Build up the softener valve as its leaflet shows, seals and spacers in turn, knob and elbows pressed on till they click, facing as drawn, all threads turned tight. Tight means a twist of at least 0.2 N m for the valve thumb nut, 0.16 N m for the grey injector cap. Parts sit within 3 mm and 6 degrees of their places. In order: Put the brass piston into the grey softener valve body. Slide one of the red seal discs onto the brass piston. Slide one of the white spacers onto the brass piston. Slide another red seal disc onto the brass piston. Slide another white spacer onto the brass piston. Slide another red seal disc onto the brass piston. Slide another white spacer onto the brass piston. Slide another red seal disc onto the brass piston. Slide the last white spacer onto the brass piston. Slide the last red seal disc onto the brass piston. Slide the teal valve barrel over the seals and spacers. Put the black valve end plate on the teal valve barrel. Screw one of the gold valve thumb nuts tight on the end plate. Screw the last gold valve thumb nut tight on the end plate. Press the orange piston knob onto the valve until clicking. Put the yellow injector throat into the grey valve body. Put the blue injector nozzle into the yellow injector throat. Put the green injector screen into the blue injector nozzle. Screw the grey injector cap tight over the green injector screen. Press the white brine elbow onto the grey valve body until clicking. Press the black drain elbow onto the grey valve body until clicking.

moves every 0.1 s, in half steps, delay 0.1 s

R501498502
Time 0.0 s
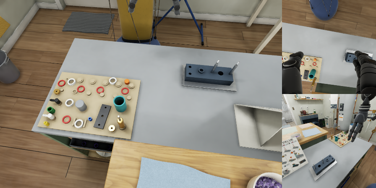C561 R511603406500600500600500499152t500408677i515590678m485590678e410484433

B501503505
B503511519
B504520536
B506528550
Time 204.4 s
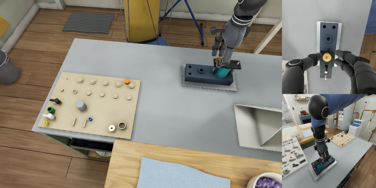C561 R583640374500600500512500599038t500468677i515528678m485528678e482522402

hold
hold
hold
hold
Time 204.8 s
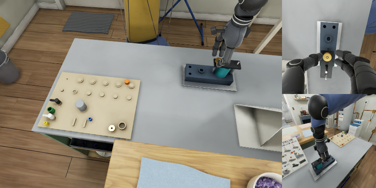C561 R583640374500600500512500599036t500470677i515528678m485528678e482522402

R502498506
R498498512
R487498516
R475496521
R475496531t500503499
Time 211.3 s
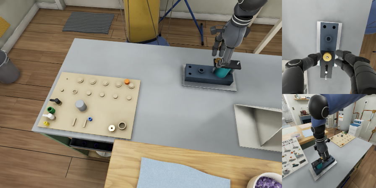C561 R583640374500600500512500599039t500467677i515528678m485528678e482522402

hold
hold
hold
R500498502
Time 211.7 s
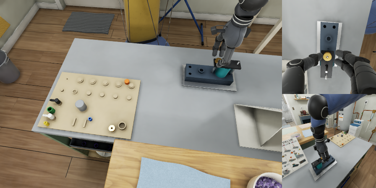C561 R583640374500600500512500599037t500469677i515528678m485528678e482522402

hold
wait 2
R502498502500472500500t500505499i500496500m500496500
R502498500500442500500
R502496500500432500500t500501499i500501500m500501500
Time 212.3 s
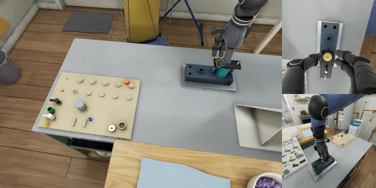C561 R583640374500600500497500600033t500471677i515527678m485527678e483520402

R502496500500432500500t500504499i500499500m500499500e514476510
R502496498498432500500t500508498i500495499m500496499
R500498498498432500500t500514496i500489497m500489497
R500496498500432500500t500513496i500490497
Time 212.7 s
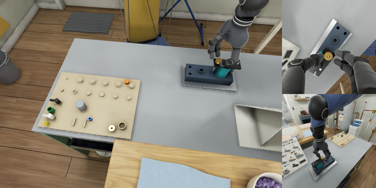C561 R583640373500600499447501585025t500476675i515524677m485524677e485514405

R500496500500438500500i500492498m500492498
R502496502500462500500t500495502i500506502m500505502
R500496504500486500500t500493502i500508503m500506503
Rt500493503i500509503m500507503
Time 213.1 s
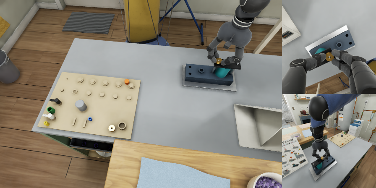C561 R583640372500600500420500560020t500478675i515519676m485521677e486511406

R500498502t500496501i500504501m500503501
Rt500501500i500501500
Ri500499499m500499499
R502498502i500499500
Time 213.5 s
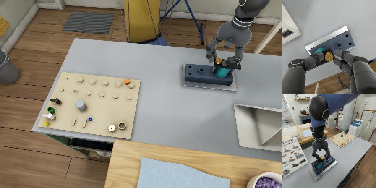C561 R583640372500600500420500560028t500474677i515525678m485525678e486511406

R502498502
R502498502
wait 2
Rt500505500i500495500m500496500
hold
Rt500505500i500495500m500496500
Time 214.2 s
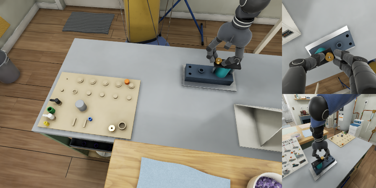C561 R583641372500600500420500560021t500478677i515521678m485522678e486511406

Ri500495500m500496500
Rt500500499i500495500m500495500
Ri500495500m500501500
Rt500502500i500499500m500499500
Rt500510497i500495498m500494498
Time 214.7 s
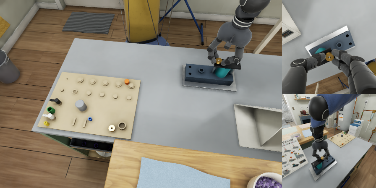C561 R583640372500600500420500560018t500478677i515517679m485520678e486511406

Rt500517494i500490496m500488496
hold
R500498504498520500500i500489496m500488496
R500498504500558500500e494526490
R500498502500584500500t500515494i500489496
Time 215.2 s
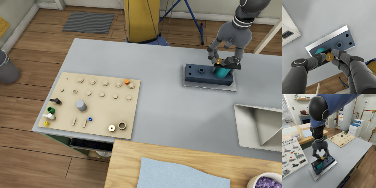C561 R583641372500600499428501570014t500480676i515515678m485518678e485513405

R500498502500592500500t500517493i500488495m500488495
R500498502500592500500t500519492i500486494m500486495e492538488
R500498502500592500500t500520491m500485494
R500496502500574500500
